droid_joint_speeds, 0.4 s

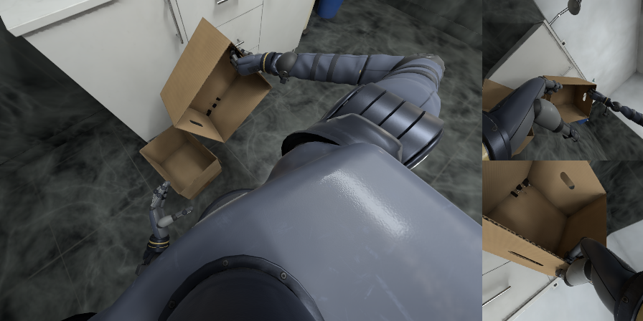R joints -5 75 -17 105 52 2 -98, 575 -421 664, 97 -22 3, 21 85 -48, 0, tips 14 36 124, 21 46 124, 5 49 123, -13 51 123, -27 51 110. L joints -32 26 -19 103 -22 44 112, 291 74 551, 9 -99 7, -96 -11 -24, 96, tips 15 12 123, 21 -106 124, 4 -106 125, -13 -107 122, -28 -104 102. Torso joints 411. Camera 93 -36 1096, 28 -23 -93, -64 -77 0

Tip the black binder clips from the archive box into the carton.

[0.27, -0.23, -0.13, 0.12, -0.22, -0.04, -0.11, 1.00, 0.000, 0.000, 0.000, 0.000, 0.000, 0.000, 0.000, 0.000, 0.000, 0.000, 0.000, 0.000, 0.000, 0.000, 0.000, 0.00, 0.00, 0.00, 0.00, 0.00, 0.00, 0.00, 0.00, 0.000, 0.000, 0.000, 0.000, 0.000, 0.000, 0.000, 0.000, 0.000, 0.000, 0.000, 0.000, 0.000, 0.000, 0.000, 0.000]
